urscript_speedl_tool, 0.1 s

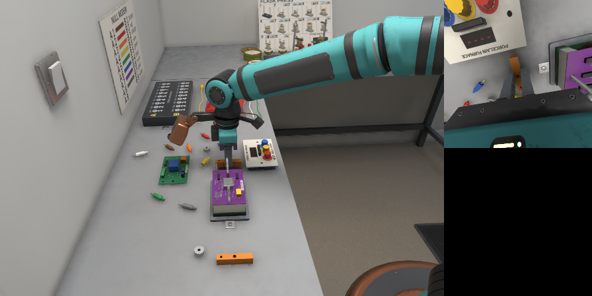R -1 547 747, 0 100 0, 2 0 -100, 13. Base. Camera 1372, -2 56 83, 100 4 0

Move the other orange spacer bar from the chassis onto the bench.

speedl(in_tool([0.000, 0.000, 0.000, 0.00, 0.00, 0.00]), a=5)
rq_move(234)
set_base([0.000, 0.000, 0.00])
